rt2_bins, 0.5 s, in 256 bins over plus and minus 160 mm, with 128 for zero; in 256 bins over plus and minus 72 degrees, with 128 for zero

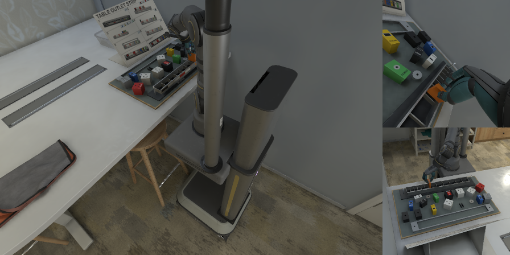R 348 -274 1089, 1 0 -100, 1 -100 0, 5, tips 13 31 104, 18 48 105, 3 49 105. Base. Camera -245 470 1607, 42 -48 -77, -80 -60 -6

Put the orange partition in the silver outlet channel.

0 128 128 121 128 128 128 255 128 128 128 128 128 128 128 128 128 128 128 128
